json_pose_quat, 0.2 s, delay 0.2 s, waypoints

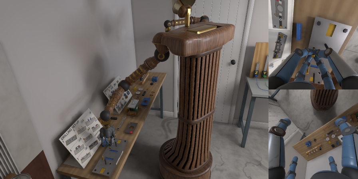R 498 -229 531, 0 0 -100, 71 71 -1, 195, tips 0 -110 179, 109 0 179, 0 109 179, -109 0 179. L 82 845 77, 5 2 -100, 8 -100 -2, 7, tips 0 12 178, 13 0 179, 0 -14 178, -13 0 178. Base. Camera -1095 1319 1195, 74 -49 -46, -58 -81 -8
{"right": {"position": [0.498, -0.229, 0.531], "rotation": [0.001, -0.383, -0.924, 0.003], "gripper": 0.195, "thumb": [0.000, -0.110, 0.179], "index": [0.109, 0.000, 0.179], "middle": [0.000, 0.109, 0.179], "ring": [-0.109, 0.000, 0.179]}, "left": {"position": [0.082, 0.845, 0.077], "rotation": [0.011, -0.999, -0.039, -0.025], "gripper": 0.007, "thumb": [0.000, 0.012, 0.178], "index": [0.013, 0.000, 0.179], "middle": [0.000, -0.014, 0.178], "ring": [-0.013, 0.000, 0.178]}, "base": [0.000, 0.000, 0.000]}

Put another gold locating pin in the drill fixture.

{"right": {"position": [0.497, -0.229, 0.532], "rotation": [0.001, -0.378, -0.926, 0.003]}, "left": {"position": [0.083, 0.846, 0.068], "rotation": [0.013, -0.999, -0.039, -0.023], "gripper": 0.000, "thumb": [0.000, 0.004, 0.173], "index": [-0.002, 0.000, 0.170], "middle": [0.001, 0.000, 0.170], "ring": [0.001, -0.001, 0.169]}}
